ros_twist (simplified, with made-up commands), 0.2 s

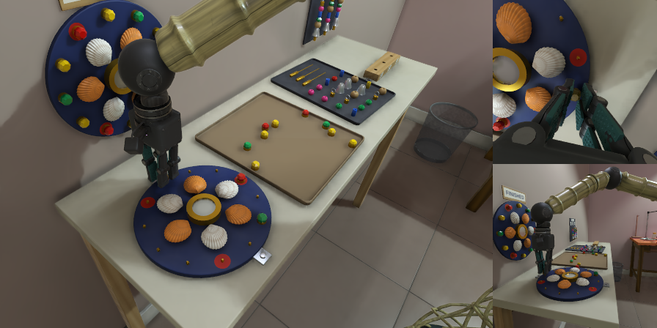R 930 26 45, 0 1 -100, 97 -25 0, 15. Base. Camera 630 418 523, 21 -70 -69, -93 -35 6

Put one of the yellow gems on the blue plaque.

twist: {linear: {x: 0.001, y: -0.001, z: -0.009}, angular: {x: 0.00, y: 0.00, z: 0.00}}
gripper: {position: 0.000}
cmd_vel: {linear: {x: 0.000, y: 0.000}, angular: {z: 0.00}}
